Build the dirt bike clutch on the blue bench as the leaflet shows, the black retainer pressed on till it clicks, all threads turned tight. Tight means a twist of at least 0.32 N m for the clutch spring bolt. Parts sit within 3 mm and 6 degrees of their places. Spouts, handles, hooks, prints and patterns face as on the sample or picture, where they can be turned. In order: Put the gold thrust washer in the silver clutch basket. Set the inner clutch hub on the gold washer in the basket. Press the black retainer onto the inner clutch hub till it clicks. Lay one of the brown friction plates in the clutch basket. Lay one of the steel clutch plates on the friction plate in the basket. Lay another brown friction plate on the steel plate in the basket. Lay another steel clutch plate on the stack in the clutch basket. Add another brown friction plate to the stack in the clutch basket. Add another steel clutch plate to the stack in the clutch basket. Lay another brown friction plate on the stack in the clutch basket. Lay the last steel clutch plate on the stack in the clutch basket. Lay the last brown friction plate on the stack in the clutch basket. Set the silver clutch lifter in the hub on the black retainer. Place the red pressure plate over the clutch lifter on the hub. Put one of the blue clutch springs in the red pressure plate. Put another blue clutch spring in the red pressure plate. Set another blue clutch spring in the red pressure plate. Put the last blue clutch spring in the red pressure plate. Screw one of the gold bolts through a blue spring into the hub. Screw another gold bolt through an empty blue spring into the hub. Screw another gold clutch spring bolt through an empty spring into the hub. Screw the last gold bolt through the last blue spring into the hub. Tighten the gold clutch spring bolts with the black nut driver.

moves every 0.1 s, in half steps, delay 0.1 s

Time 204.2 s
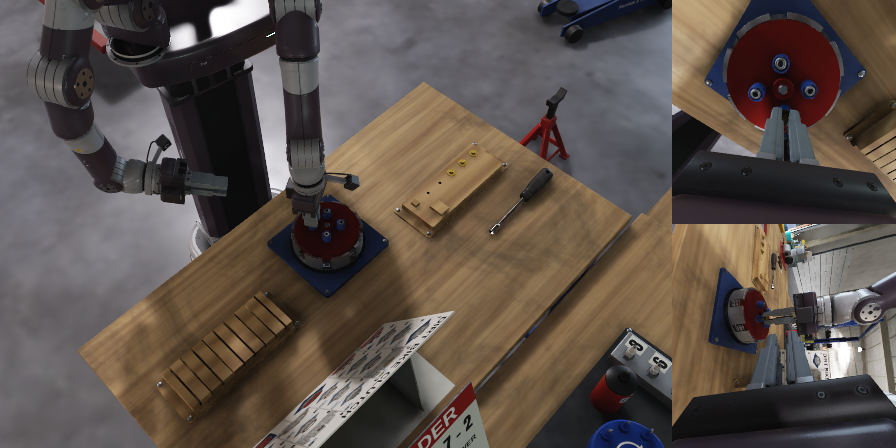C555 R438783473598520500520402499012e379703472 L480806467500600500447501415009e479690505

L501500503499598502510
L501500503500562500506
hold
hold
hold
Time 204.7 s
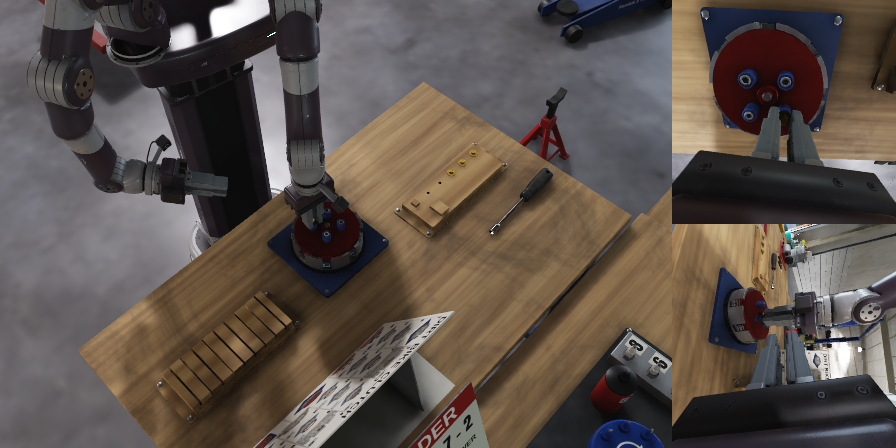C555 R438783473598520500520402499012e379703472 L481806467501600500420501440015e479690505

hold
L501498504500454500500
L501498504498408499500
L501498503498390499500
L500498500500390500500
L499498502500388500500
